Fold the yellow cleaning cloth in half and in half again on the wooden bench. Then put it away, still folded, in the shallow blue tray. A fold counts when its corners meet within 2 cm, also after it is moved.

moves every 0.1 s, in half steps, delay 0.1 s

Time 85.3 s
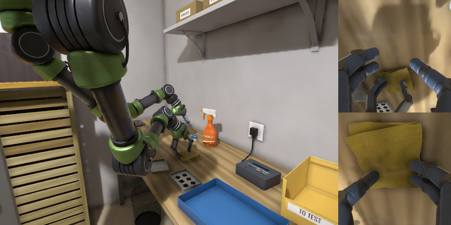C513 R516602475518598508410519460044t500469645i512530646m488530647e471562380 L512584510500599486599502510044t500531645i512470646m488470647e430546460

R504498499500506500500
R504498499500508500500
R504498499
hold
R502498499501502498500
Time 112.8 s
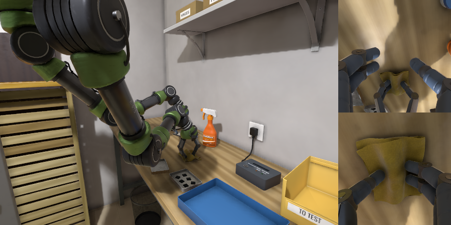C513 R523604472500600500403500474028t500478646i512522646m488523647e478558386 L516585508502599490600498507044t500531645i512470647m488470647e431546458

R499506498t500506500i500495500m500495500
Rt500506500i500495500m500495500
Rt500506500i500495500m500495500
Rt500505500i500495500m500495500
Rt500505500i500495500m500495500
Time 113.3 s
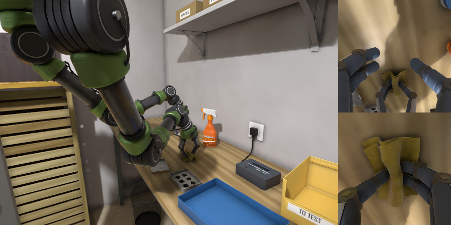C513 R523604472500600500403500474013t500486646i512516647m488516647e478558386 L516585508502599490600498507044t500531645i512471647m488470647e431546458

Rt500505500i500495500m500495500
Rt500501500i500495500m500495500
Ri500494500m500494500
R497506497i500493499m500493499
Ri500493499m500493499
R499504498i500493499m500493499
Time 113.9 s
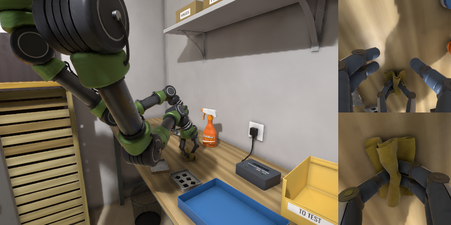C513 R523604472500600500403500474006t500487646i512510647m488510647e478558386 L516585508502599490600498507044t500531645i512470647m488470647e431546458

Ri500494500m500494500
R499506498i500493499m500493499
Ri500497499m500495499
R501506496t500508497i500493497m500493497
Rt500514494i500489495m500490495
R501504496t500518492i500486493m500486493
hold
